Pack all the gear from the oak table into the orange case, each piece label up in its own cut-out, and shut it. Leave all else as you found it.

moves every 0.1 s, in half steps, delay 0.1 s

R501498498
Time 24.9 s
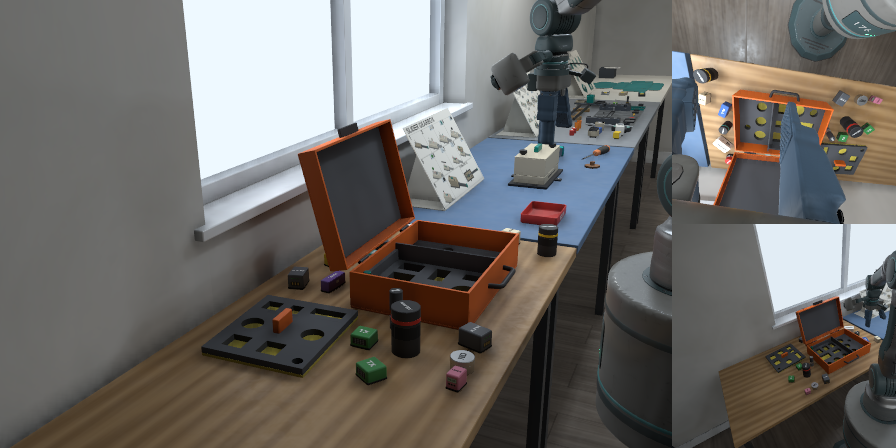C519 R608580604500600499440500420090e641475524

R475506489502490500500
R437520476504474499500
R410528466503466497500
R403530465505464497500
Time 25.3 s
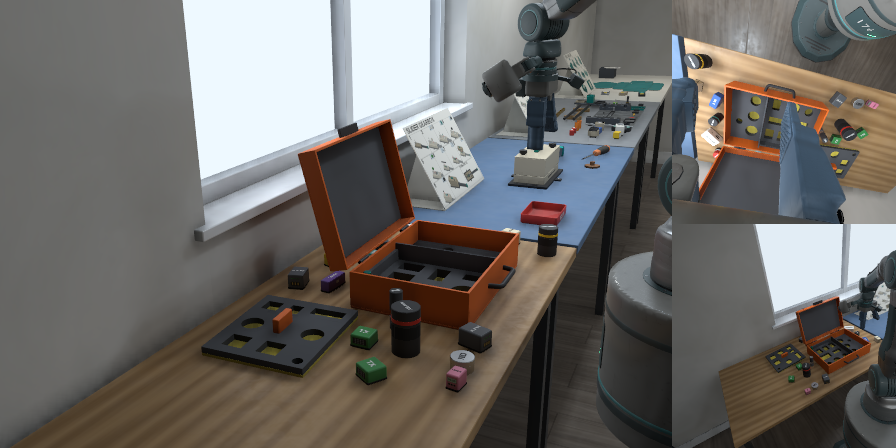C519 R596584600502600501453502412090e638476526

R405530465503462497500
R405528465504462499500
R405528465504462499500
R405530465503462497500
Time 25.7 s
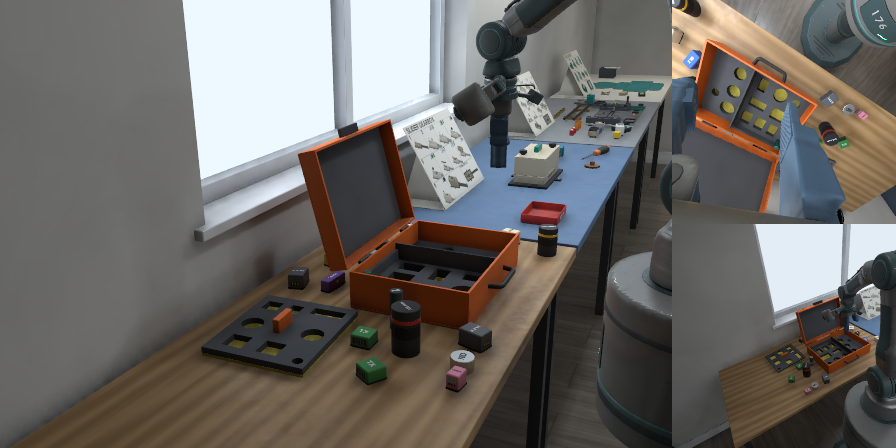C519 R575591593504600505480506402090e629478529

R406530467503462497500
R404530467501464498500
R405528465501464498500
R405528465503462497500
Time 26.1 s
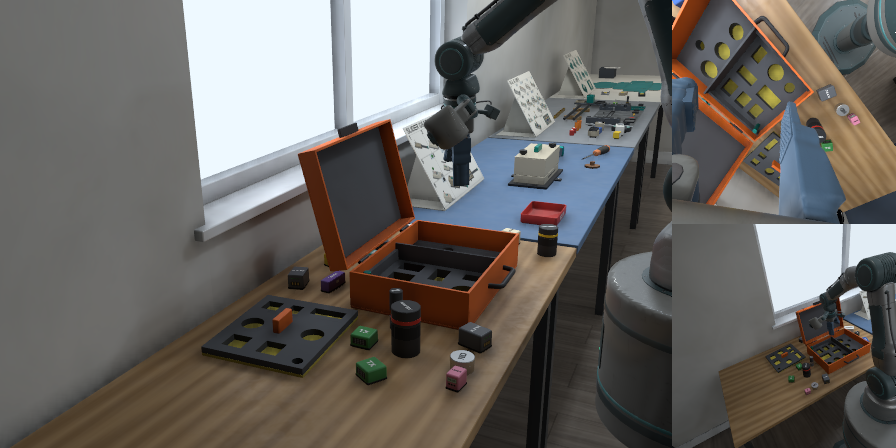C519 R554598586506599509508508401090e616482533

R406530467503462495500
R406530467501462496500
R406530469501462496500
R408528468503464495500
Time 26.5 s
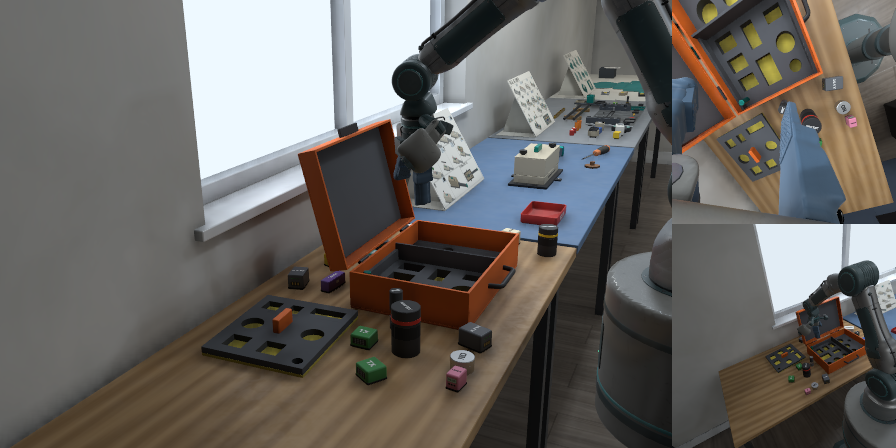C519 R533605579508599512537509407090e600489534

R406528467503464493500
R406530467501462494500
R408530468501464494500
R408528468501464494500
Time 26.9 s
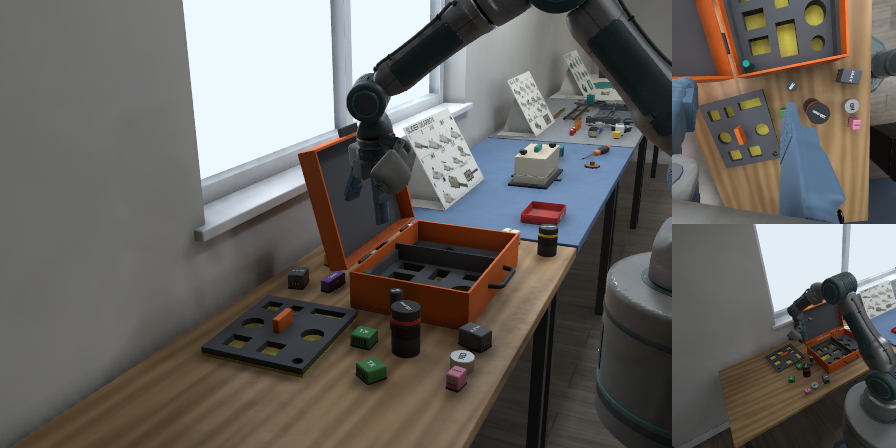C519 R513612572510598516561506421090e584499533

R408528468501464494500
R408530468503464493500
R409530470503464493500
R409530470500464492500
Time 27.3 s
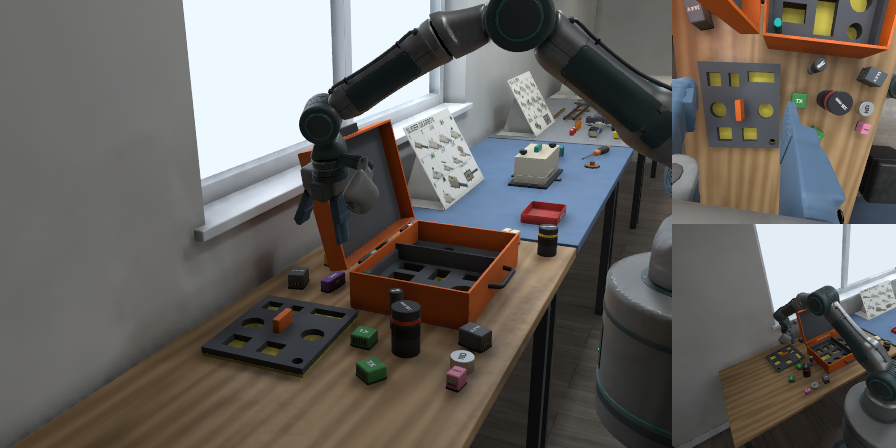C519 R492619564512597520581502441090e568514530

R435520478501472494500
R473508490
hold
hold
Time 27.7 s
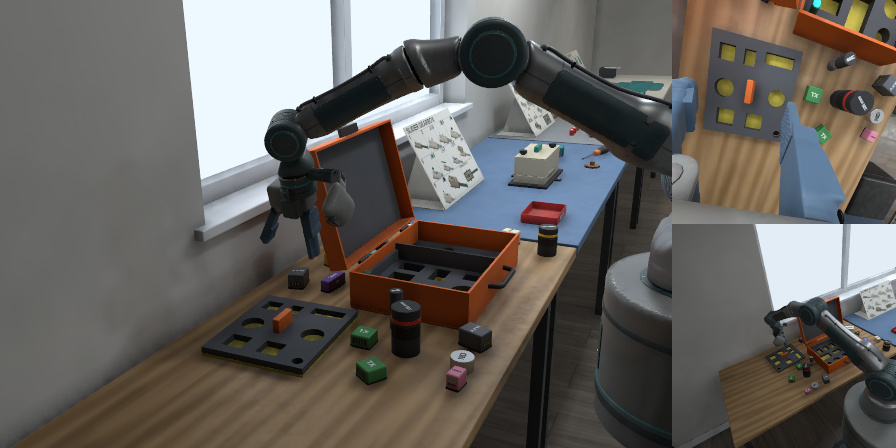C519 R483622561512597522588499452090e562523528

hold
hold
hold
R504494501
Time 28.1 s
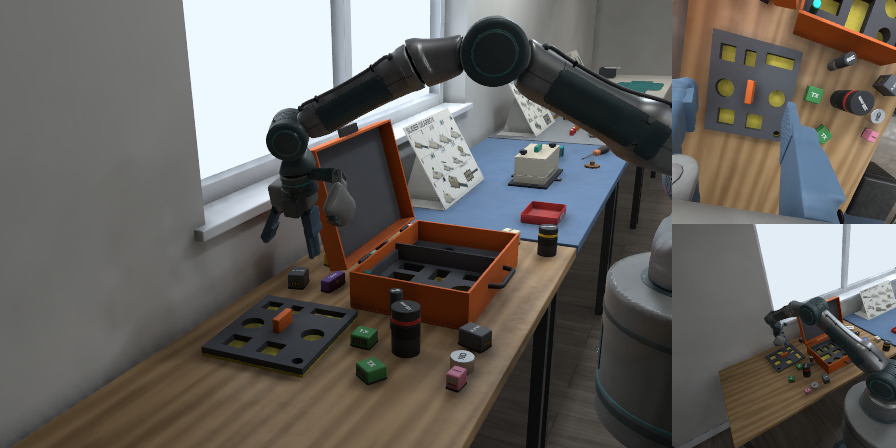C519 R483622561512597522588500452090e562523529

hold
R504496501
hold
hold
R532530495493500504467
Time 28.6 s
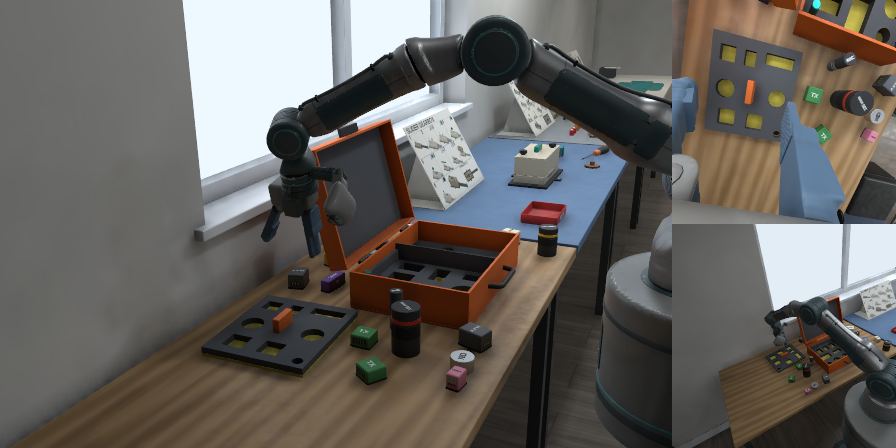C519 R483622562512597522588500452090e562522529

R561562488487500507500
R573572487486500509500
R569570486486500509500
R569572486485502508500
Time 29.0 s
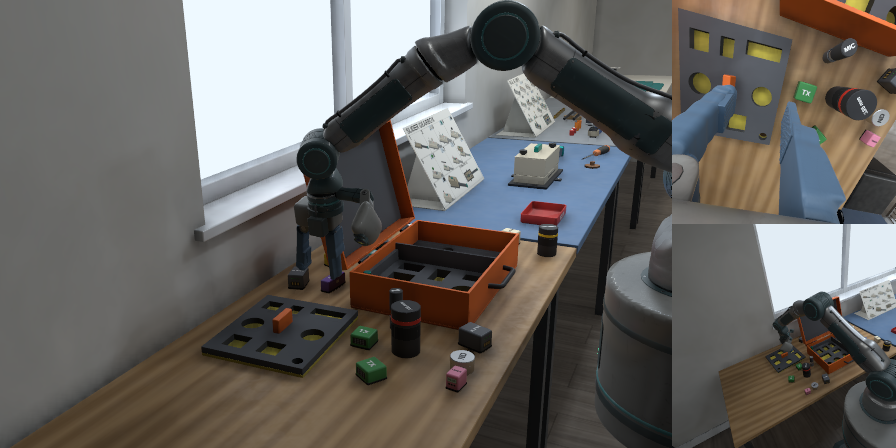C519 R496637559506599512588501452057e567516531

R569572486485502508500
R569572488485500508500
R563564487485500508500
R541538492
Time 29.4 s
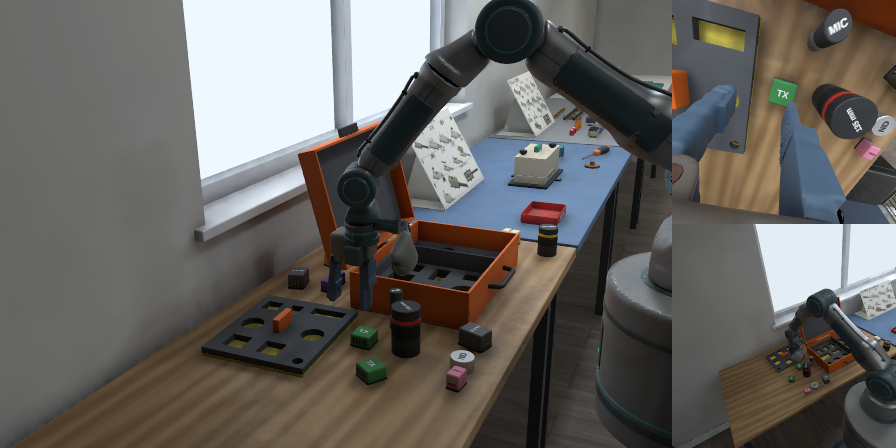C519 R510653556500600502587501451057e569515535

hold
R504498499
hold
R502502501
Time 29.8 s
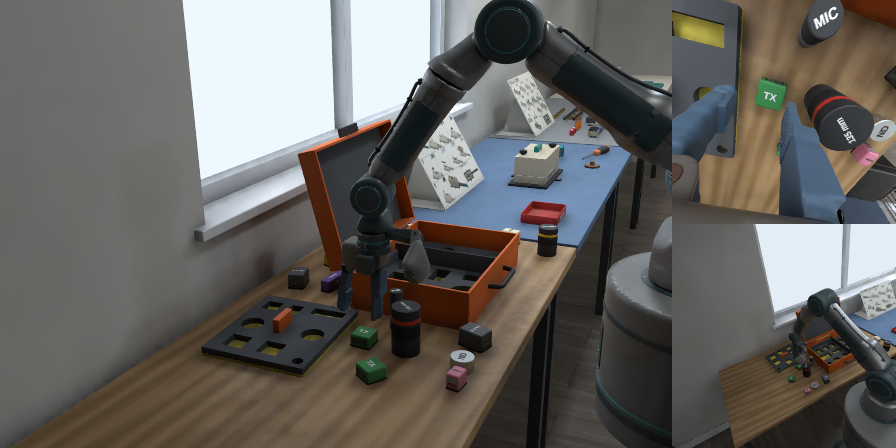C519 R512655555500600501587500451057e569515536

R504526501
R506552499498498500500
R504554499
R502540501
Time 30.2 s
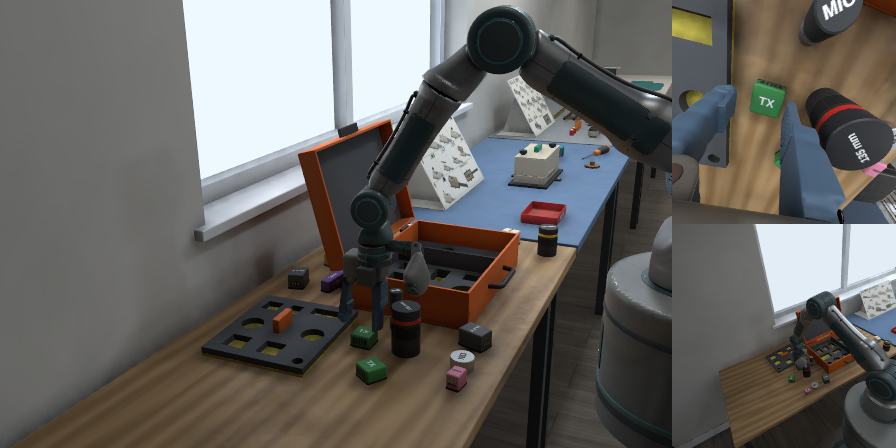C519 R513664555500600500588499452057e565521538

R502526501
R502516500
R502506500
R502500500
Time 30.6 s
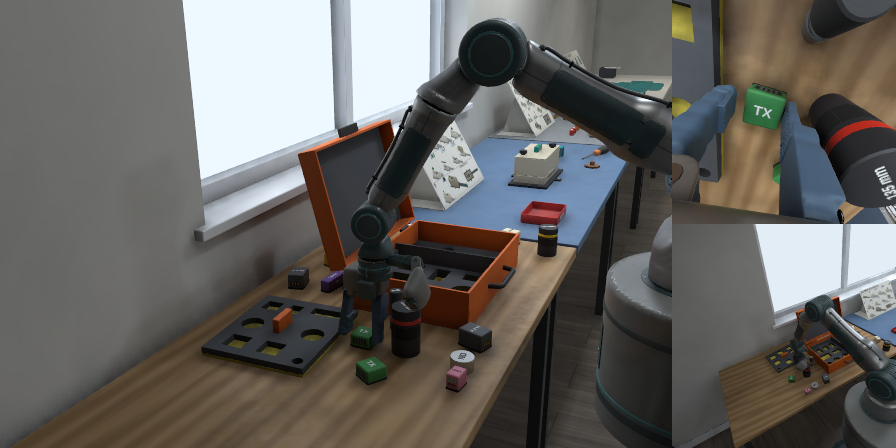C519 R513669555500600500588500452057e563524538

R502496500500500500460
R502496500500500500460
R502498501500500500460
hold
R502498500500500500460
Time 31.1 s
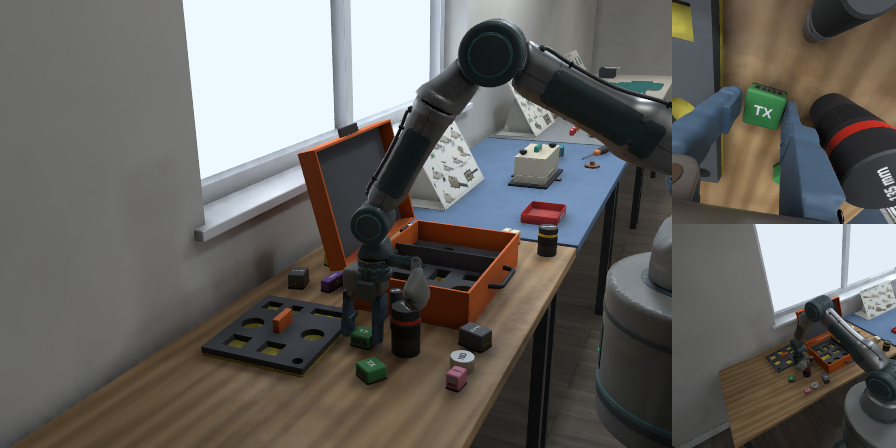C519 R512668555500600500588499452043e563524538

R502498500500500500490
R504498499500500500490
R504498501500500500490
hold
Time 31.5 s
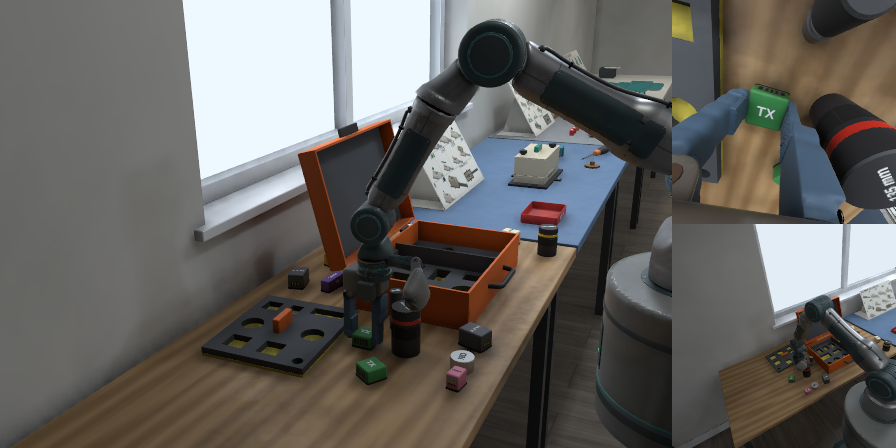C519 R513668555500600500588500452043e563524538

hold
hold
R502498500
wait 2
R498456499
R489418496500498500500
R470408493
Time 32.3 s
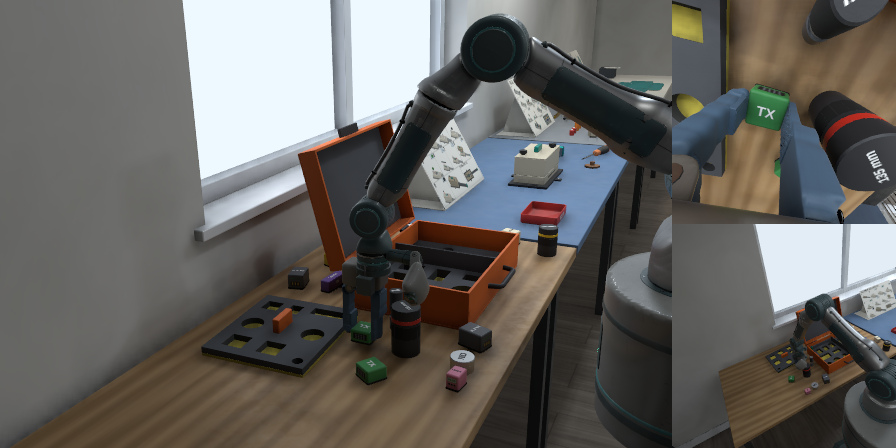C519 R511660555500600500588500452043e566519537

R448426488500498500500
R426448484500496500500
R413466481500496500500
R411482480
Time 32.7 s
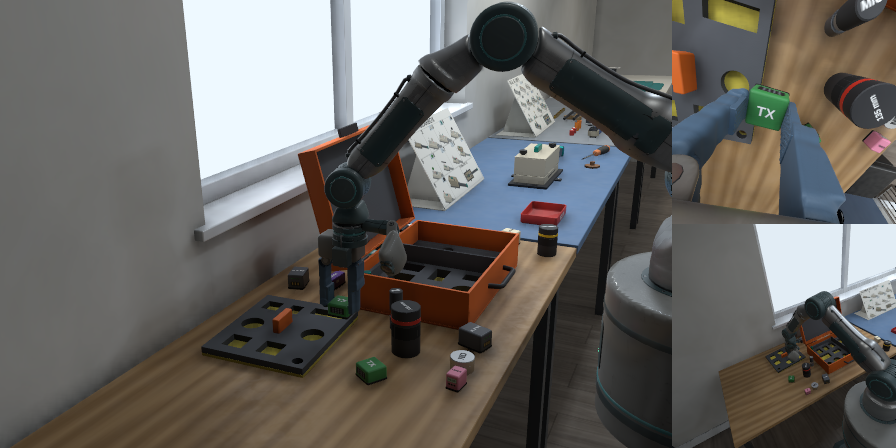C519 R496648552501600500589499454043e565520533

R409490478500498502500
R409496478499496502500
R409500480499496502500
R411510482500496502500
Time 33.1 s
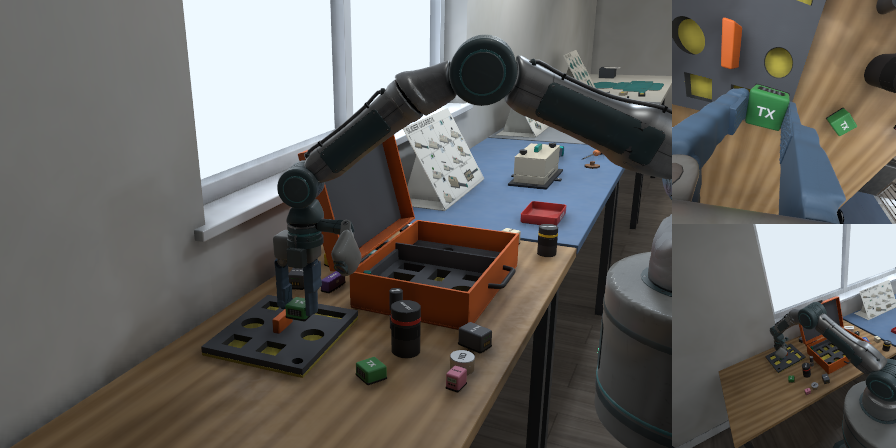C519 R475648547502600499590498456043e555535530

R418516482
R452512489
R487502497
hold
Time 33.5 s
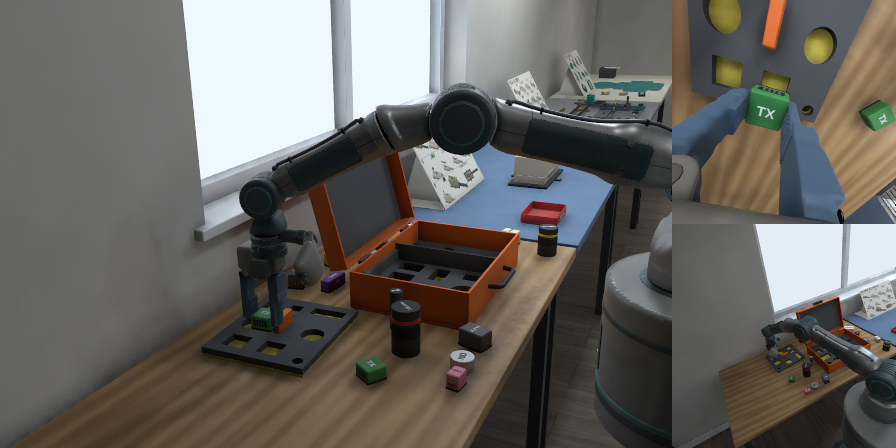C519 R463651545501600500590499457043e550549528

hold
R502498500
hold
R505514505
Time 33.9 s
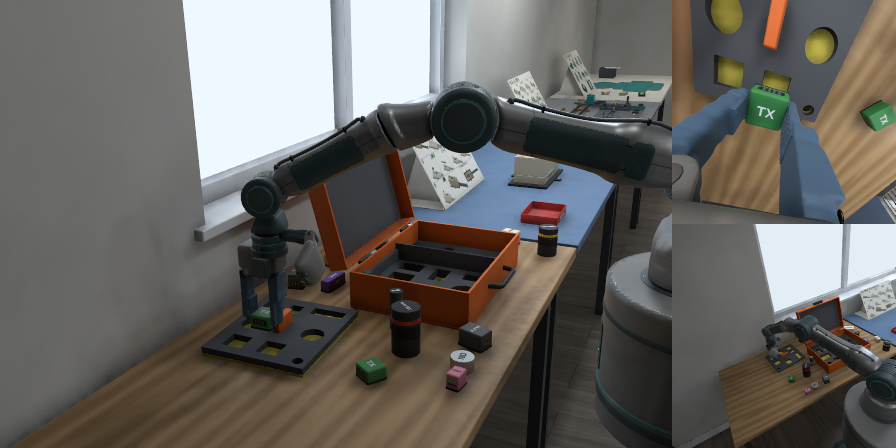C519 R463650545501600500590499457043e550549528

R511546512
R511560514
R508546508
R505526503
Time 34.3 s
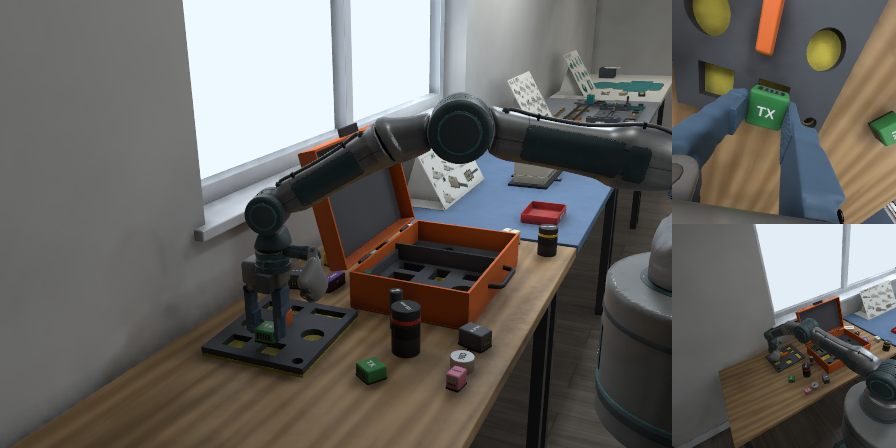C519 R465661547501600500590499457043e549555530

R504518499
R502516500
R502516500
R502510501
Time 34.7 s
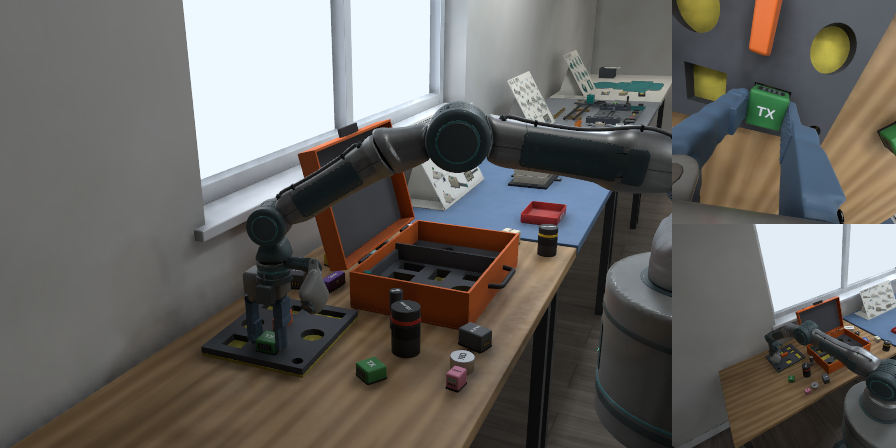C519 R465666547501600500590499457043e548558530

R504504501
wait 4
R504496499
hold
hold
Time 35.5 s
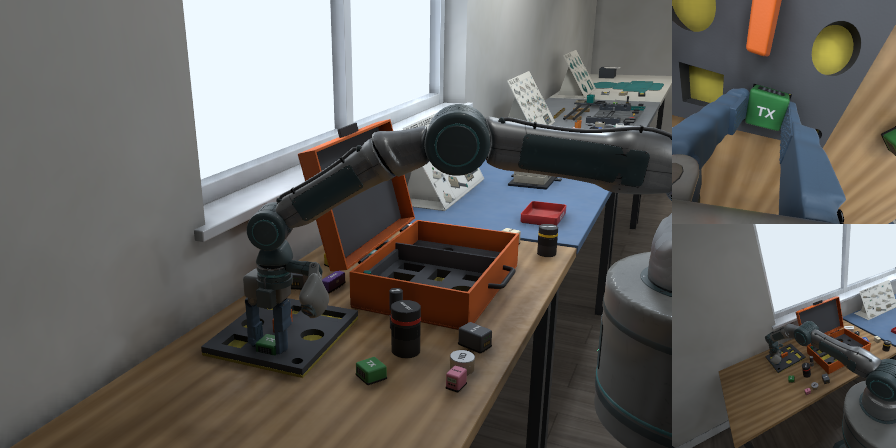C519 R465667547501600500590499457043e548558530

R504496499500500502510
R504496501500500502508
hold
hold
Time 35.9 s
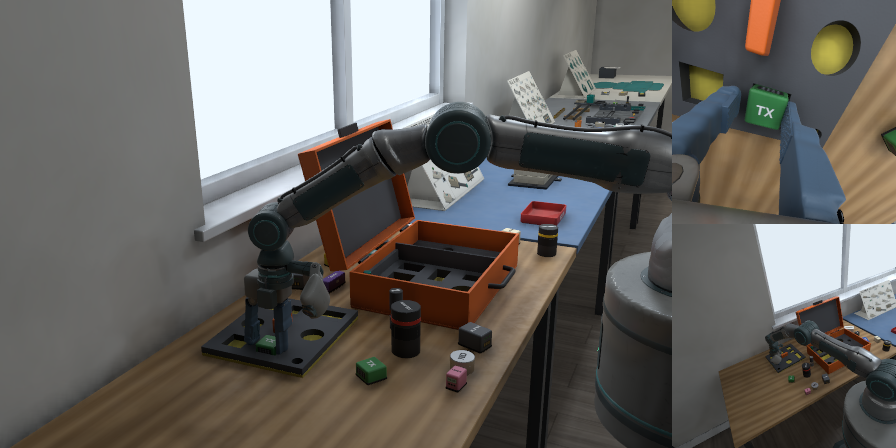C519 R465667547500600500590500457051e548558530

R504494499
R506484499
R508466498
R513434501
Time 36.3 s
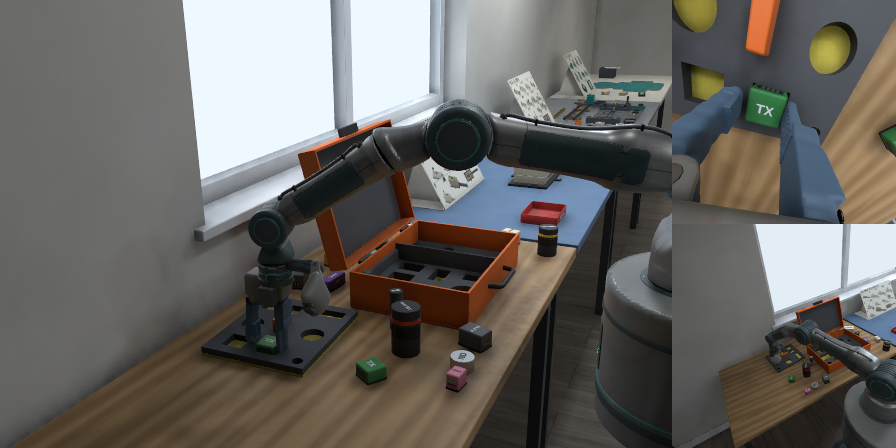C519 R465664547500600500590500457051e549554530

R522408507
R545408518500502500500
R568424529500504498490
R584446536
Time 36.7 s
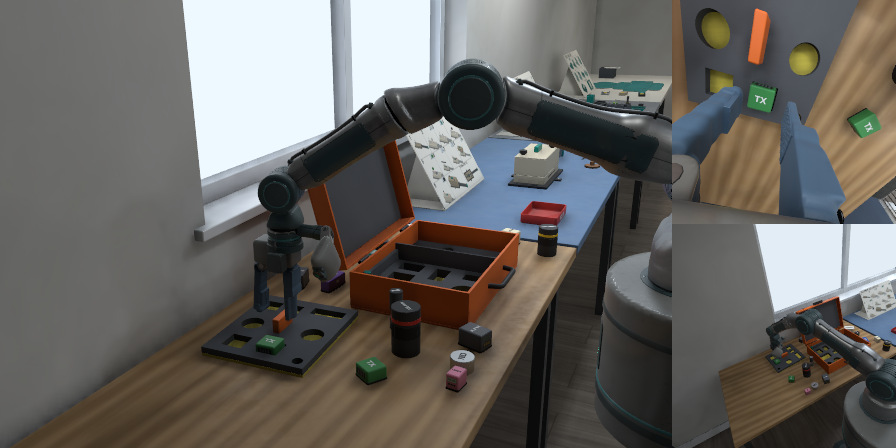C519 R474646550500600500590500456051e556534531

R594464540
R598478543500502498500
R600486542500504500500
R600494542
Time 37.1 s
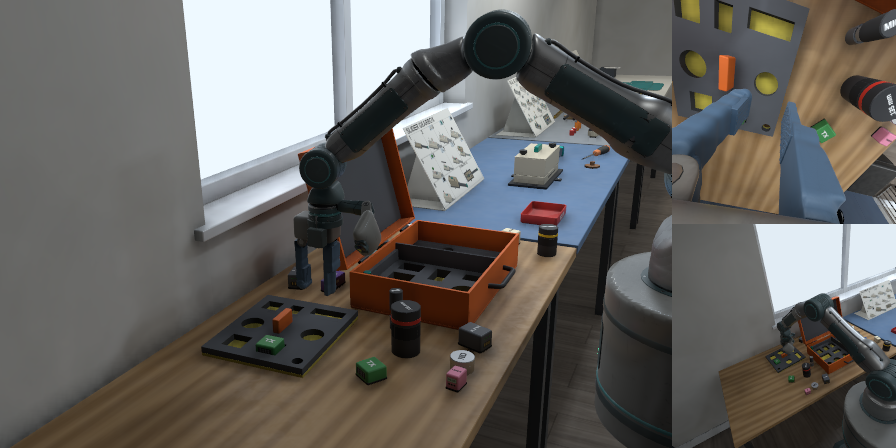C519 R495640559499600500589501454041e567517536

R600498542500502498500
R601500544
R601504544500502498500
R600510542
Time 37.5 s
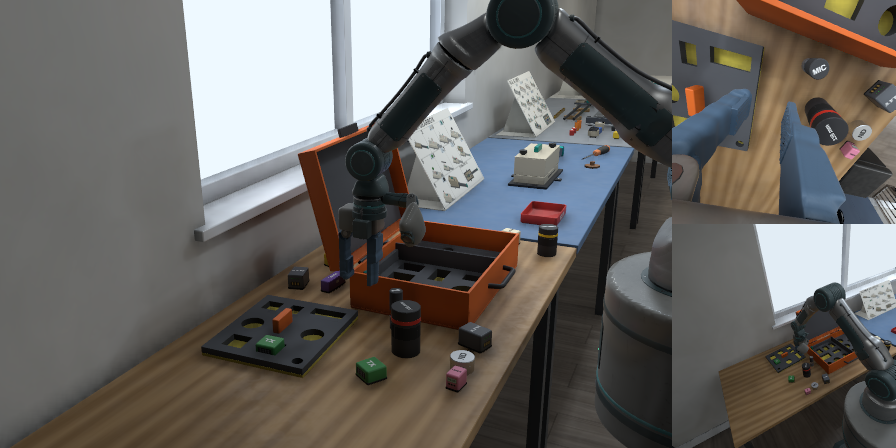C519 R516641569499600499588500453041e578508541

R591514538501502498500
R554510522
R520502506
R502498500
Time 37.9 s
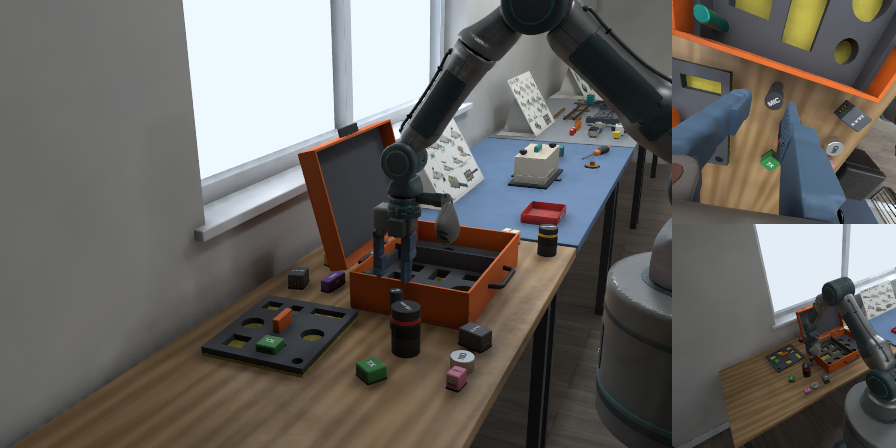C519 R529643574500600500588500452041e582505545

R500498498500502500500
hold
R502498500500500500500
hold
hold
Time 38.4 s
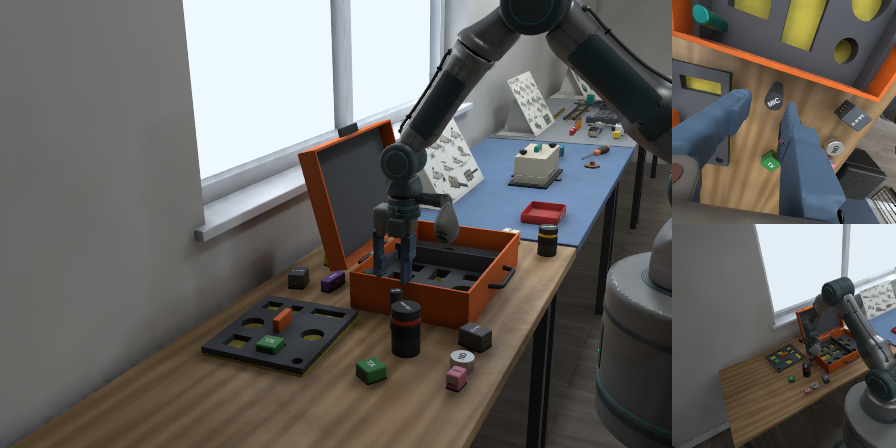C519 R528643574500600500588500452041e582505545

hold
R500498500
hold
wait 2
R503514495
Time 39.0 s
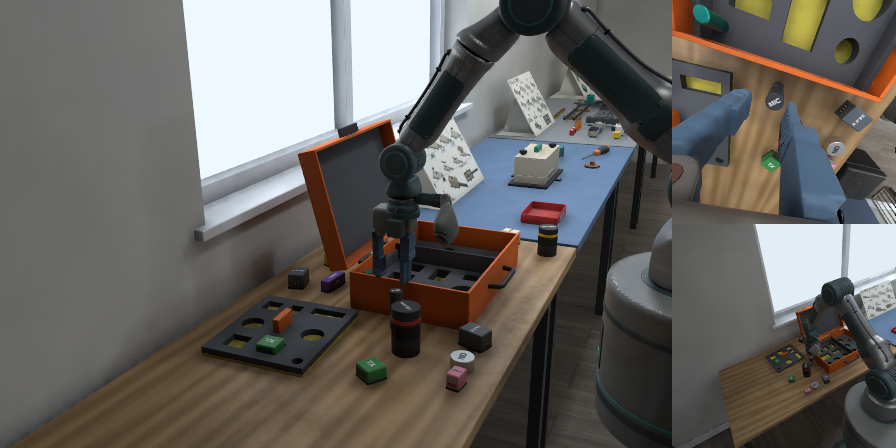C519 R528644574500600500588500452041e582505545

R505534495
R503550495
R501554498
R502542500
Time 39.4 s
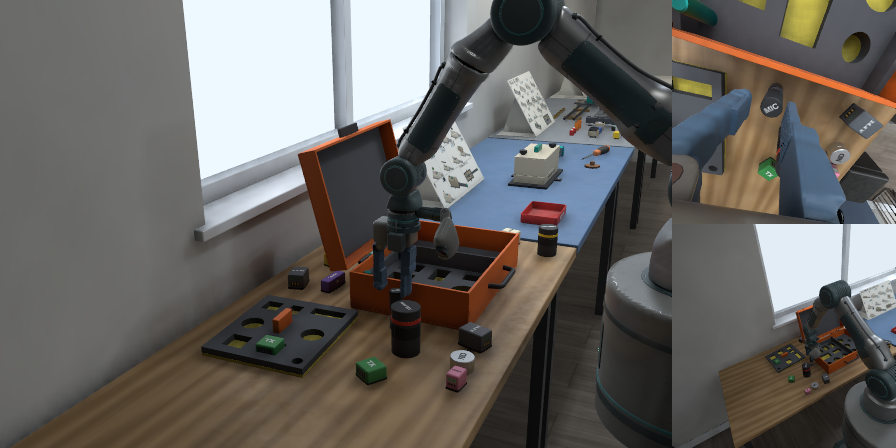C519 R528654573500600499588499452041e577511547

R502522501
R502506500
hold
R502498500
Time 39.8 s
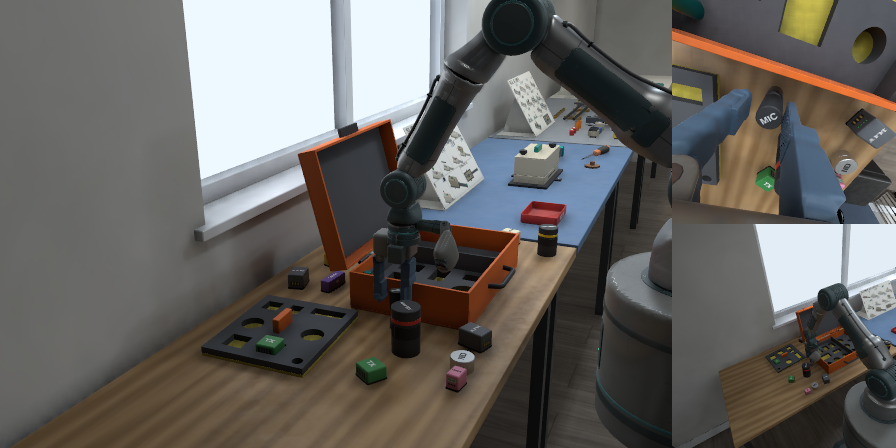C519 R528657573500600500588500452041e576513548

R502498500500500500460
hold
hold
hold
hold
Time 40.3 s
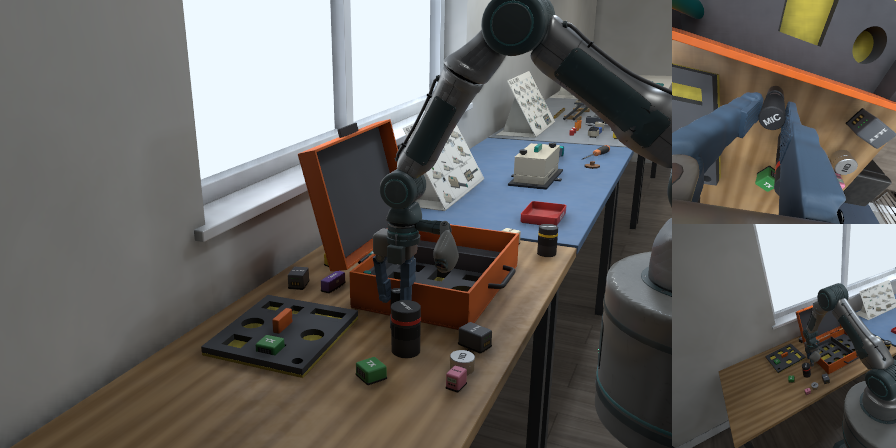C519 R528657573500600500588500452027e576513548

hold
R502452500500502500500
R504408501500504500500
R506390501500506500500
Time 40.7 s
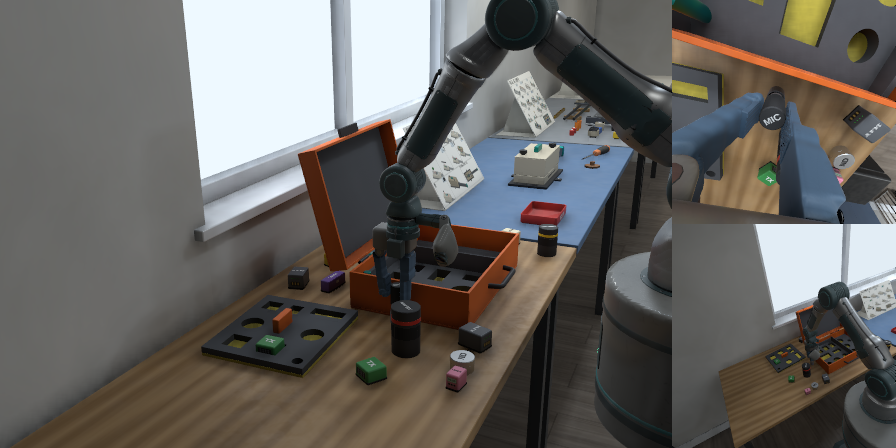C519 R528648573500600500587500451027e580507545

R508398508500506500500
R515416536500506500500
R527440563500506500500
R536468584500506498500
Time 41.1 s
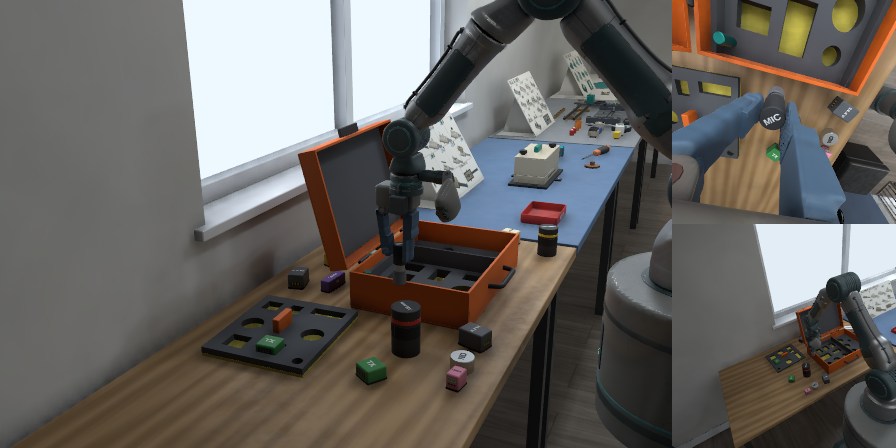C519 R532630580499600500585500447027e590498545

R540488593500506498500
R543498597502508500500
R543498597502508500500
R543496595502506500500
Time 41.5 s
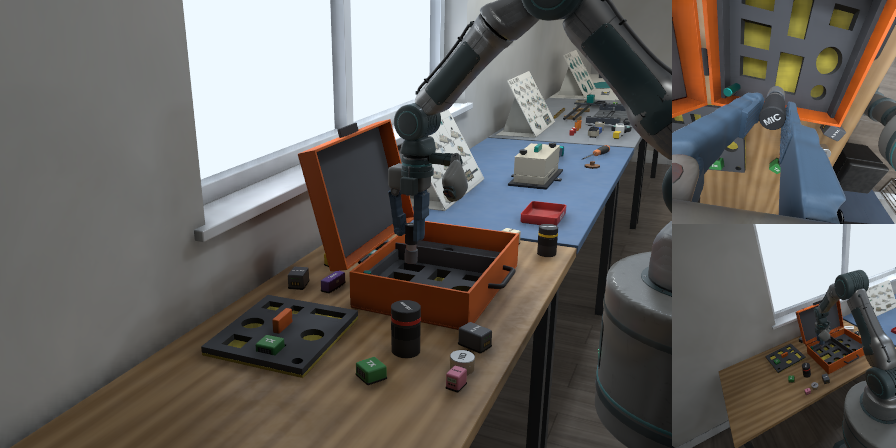C519 R540629601500600499582499442027e595501555

R542498593502506500500
R542498593502506500500
R541498595502506500500
R541498595502506500500
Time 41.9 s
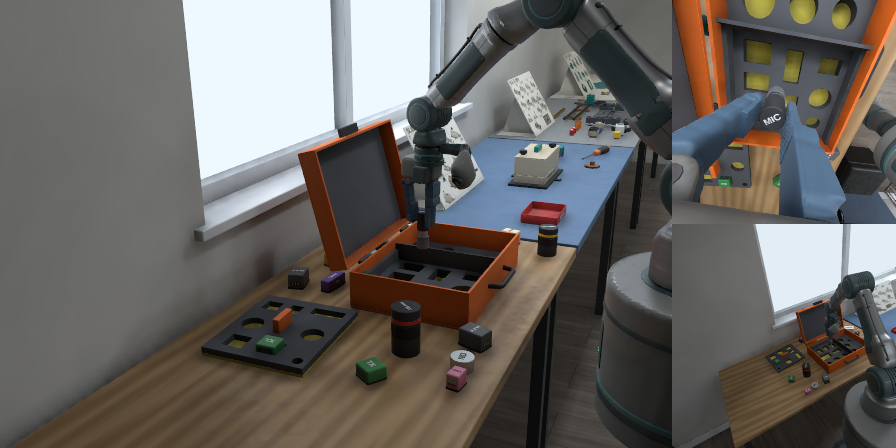C519 R549629622500600499579499439027e599505566

R540498593502506500500
R540496593502508500500
R542498593502508500500
R542498591502506500500
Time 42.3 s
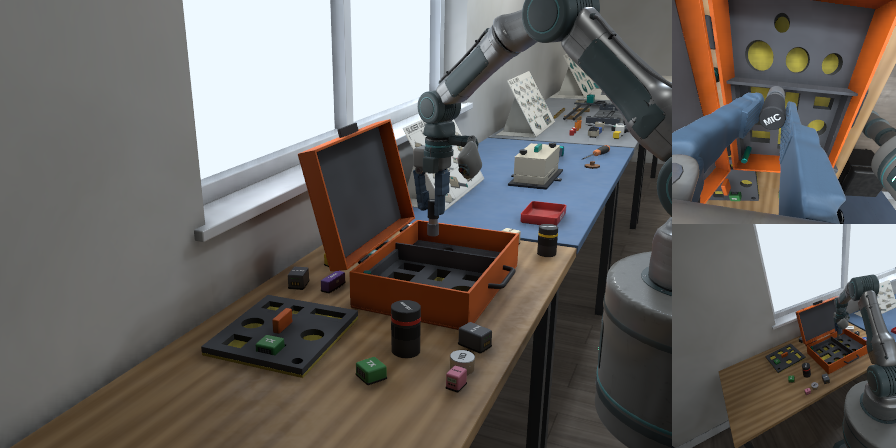C519 R558629644500600498576499434027e603513577

R539506587502506500500
R532532575502506500500
R523554554502506500500
R511540528
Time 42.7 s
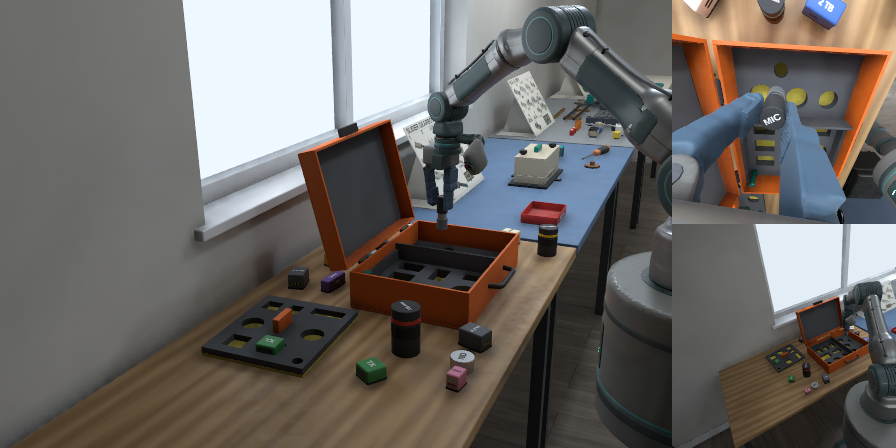C519 R565636660501600498573498431027e605525588

hold
hold
R501496494
R504502499
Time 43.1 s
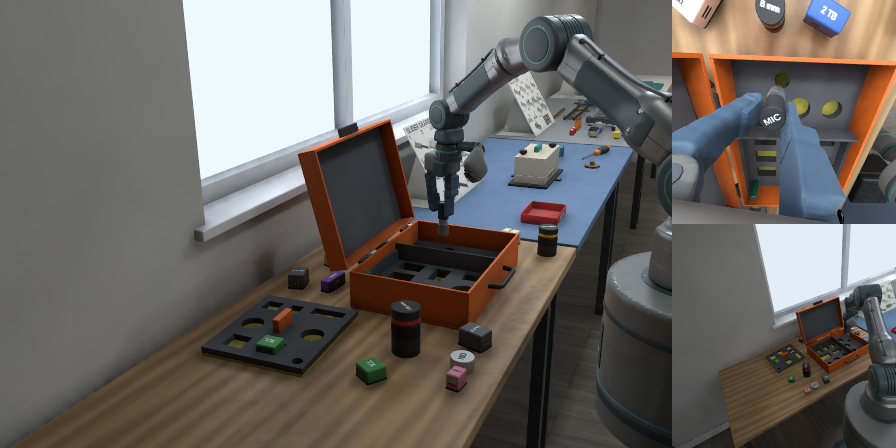C519 R565637661500600499572499431027e605525588

R514524507
R525546511
R518546508
R506530501500500500500
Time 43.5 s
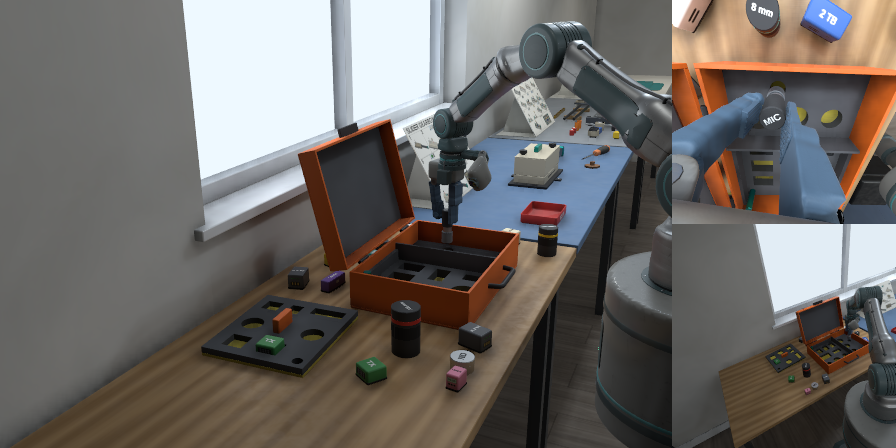C519 R569646664500600498572499431027e605530592

R499520496
R499518496
R501526498
R501530498
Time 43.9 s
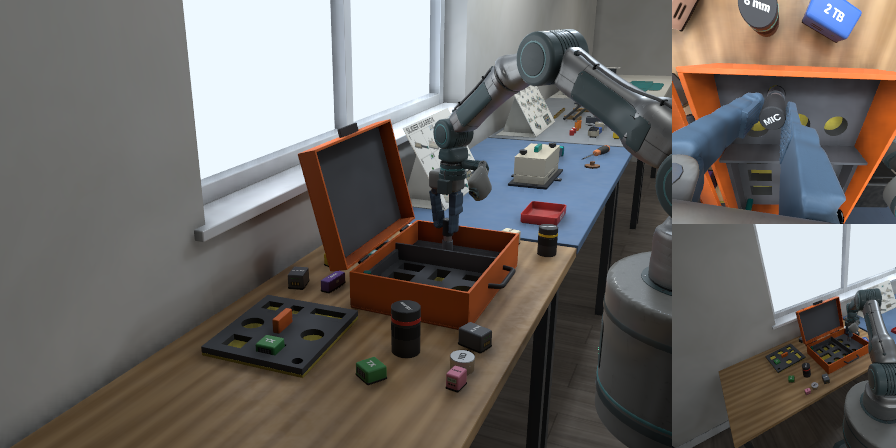C519 R569651664501600498572498431027e605534593

R501518498
R499504496
hold
hold
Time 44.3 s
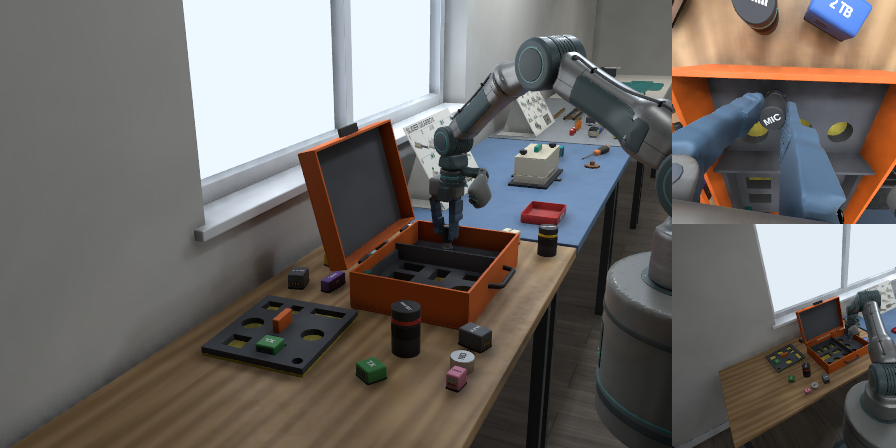C519 R569654664501600498572498431027e604535594

R501496498
hold
hold
R501494496
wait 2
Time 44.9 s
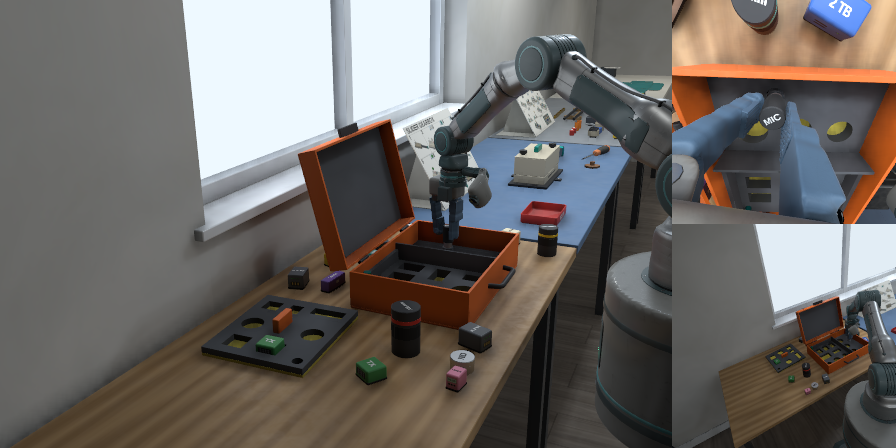C519 R569654663501600498572498431027e604535594

hold
R500498498500500500510
R499498496500500500508
hold
hold
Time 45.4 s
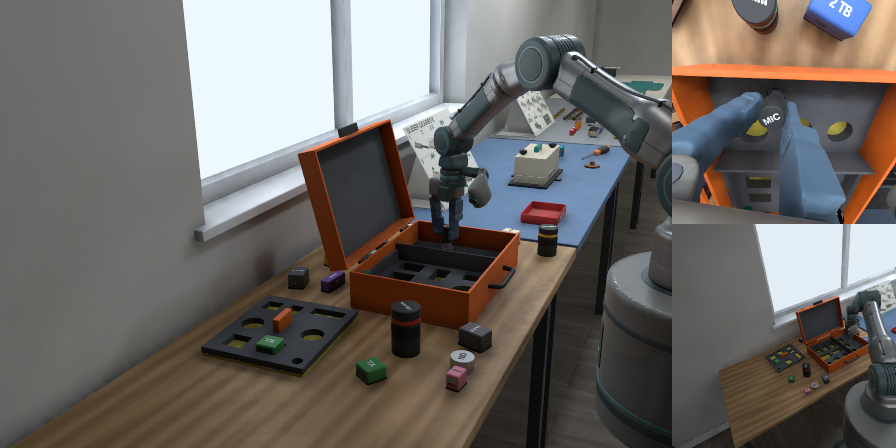C519 R569654663501600498572498431037e604535594

R501494498
R503484497
R505468495
R503440495
